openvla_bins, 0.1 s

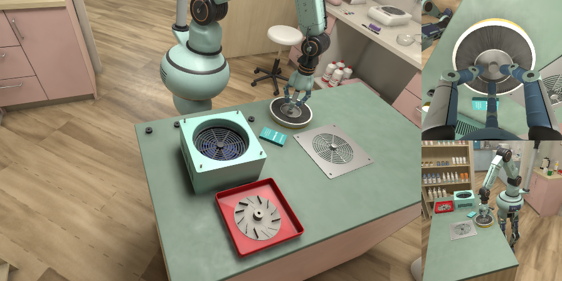R 337 -153 1037, -7 68 73, 58 63 -52, 34, tips 0 -25 147, 22 13 147, -21 13 147. Base. Camera 1560, 7 -67 -74

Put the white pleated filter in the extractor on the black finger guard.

129 131 130 128 128 128 61 128 128 128 128 128 128 128 128 128 128 128 128
